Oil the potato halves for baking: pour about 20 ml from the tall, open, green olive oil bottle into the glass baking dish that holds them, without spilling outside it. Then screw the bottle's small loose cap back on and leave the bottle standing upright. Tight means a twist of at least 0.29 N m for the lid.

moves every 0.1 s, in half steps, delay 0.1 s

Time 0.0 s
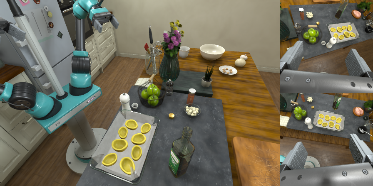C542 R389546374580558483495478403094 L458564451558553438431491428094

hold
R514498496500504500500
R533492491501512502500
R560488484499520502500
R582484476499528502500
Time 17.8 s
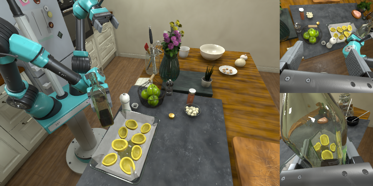C542 R455616357532514406405500467062 L458564451558553438431491428094

hold
hold
hold
hold
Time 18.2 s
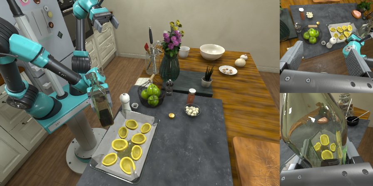C542 R455616357532514406405500467062 L458564451558553438431491428094

hold
hold
hold
hold
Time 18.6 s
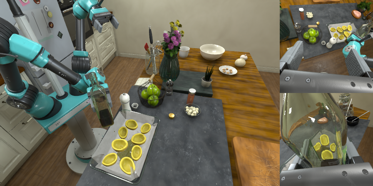C542 R455616357532514406405500467062 L458564451558553438431491428094

hold
hold
hold
hold
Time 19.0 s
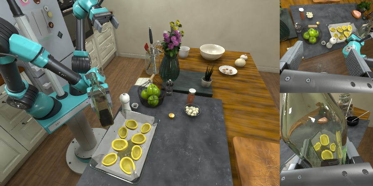C542 R455616357532514406405500467062 L458564451558553438431491428094

hold
hold
hold
hold
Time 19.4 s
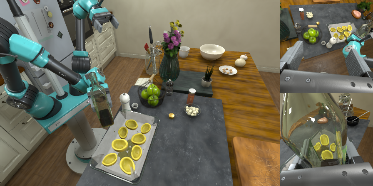C542 R455616357532514406405500467062 L458564451558553438431491428094

hold
hold
hold
hold
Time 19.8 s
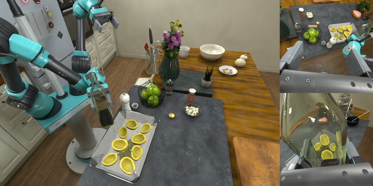C542 R455616357532514406405500467062 L458564451558553438431491428094

hold
hold
hold
hold
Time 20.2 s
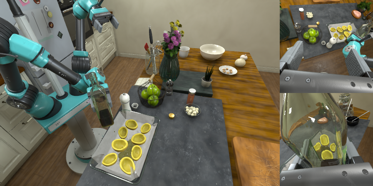C542 R455616357532514406405500467062 L458564451558553438431491428094

hold
hold
hold
hold
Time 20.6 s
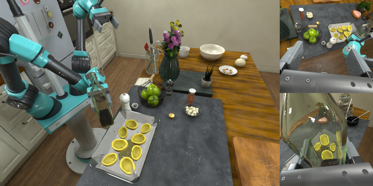C542 R455616357532514406405500467062 L458564451558553438431491428094

hold
hold
hold
hold
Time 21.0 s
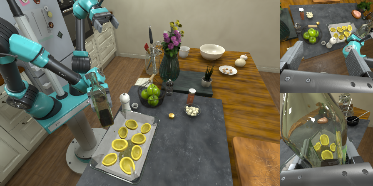C542 R455616357532514406405500467062 L458564451558553438431491428094

hold
hold
hold
hold
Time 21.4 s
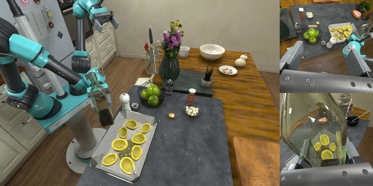C542 R455616357532514406405500467062 L458564451558553438431491428094

hold
hold
hold
hold
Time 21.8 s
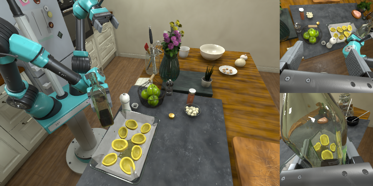C542 R455616357532514406405500467062 L458564451558553438431491428094

hold
hold
hold
hold
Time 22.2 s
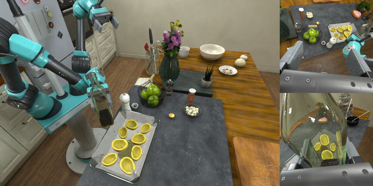C542 R455616357532514406405500467062 L458564451558553438431491428094

hold
hold
hold
hold
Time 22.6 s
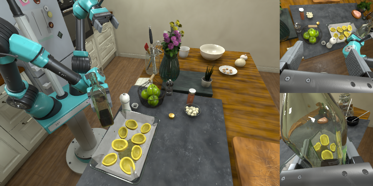C542 R455616357532514406405500467062 L458564451558553438431491428094

hold
hold
hold
hold
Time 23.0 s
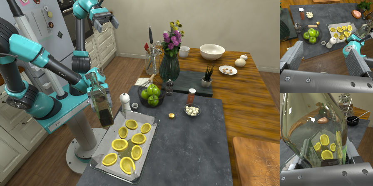C542 R455616357532514406405500467062 L458564451558553438431491428094

hold
hold
hold
hold
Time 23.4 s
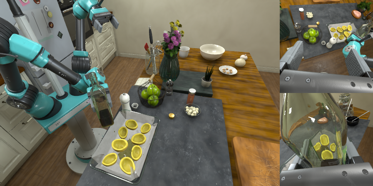C542 R455616357532514406405500467062 L458564451558553438431491428094

hold
hold
hold
hold
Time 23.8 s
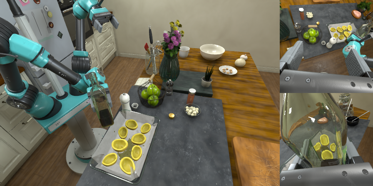C542 R455616357532514406405500467062 L458564451558553438431491428094

hold
hold
hold
hold
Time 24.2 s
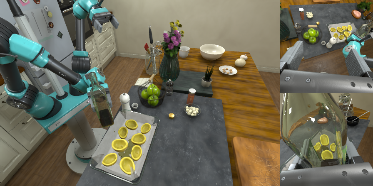C542 R455616357532514406405500467062 L458564451558553438431491428094

hold
hold
hold
hold
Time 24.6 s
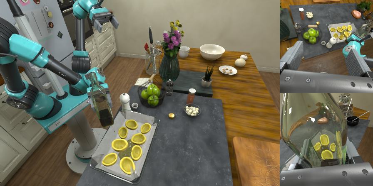C542 R455616357532514406405500467062 L458564451558553438431491428094

hold
hold
hold
hold
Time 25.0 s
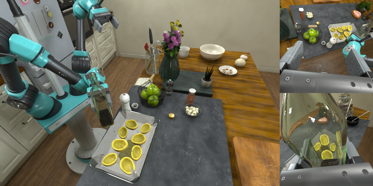C542 R455616357532514406405500467062 L458564451558553438431491428094

hold
hold
hold
hold
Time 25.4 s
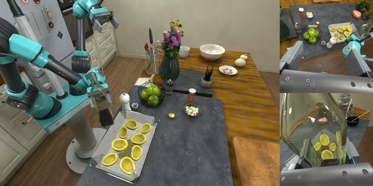C542 R455616357532514406405500467062 L458564451558553438431491428094

hold
hold
hold
hold
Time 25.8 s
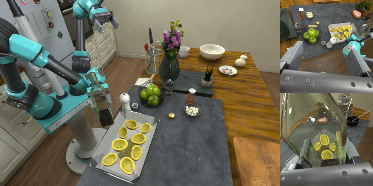C542 R455616357532514406405500467062 L458564451558553438431491428094

hold
hold
hold
hold
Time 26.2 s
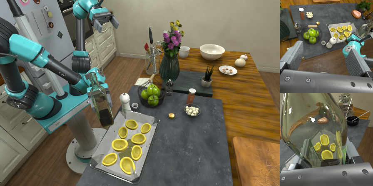C542 R455616357532514406405500467062 L458564451558553438431491428094

hold
hold
hold
hold
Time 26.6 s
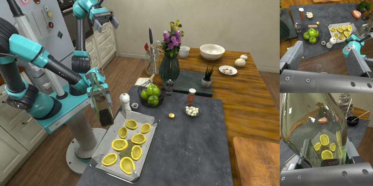C542 R455616357532514406405500467062 L458564451558553438431491428094

hold
hold
hold
hold
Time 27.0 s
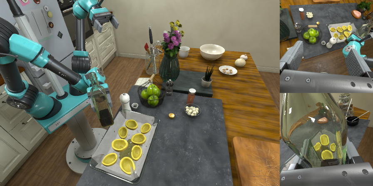C542 R455616357532514406405500467062 L458564451558553438431491428094

hold
R496502495504504505500
R495506489508508512500
R493512483513510519500
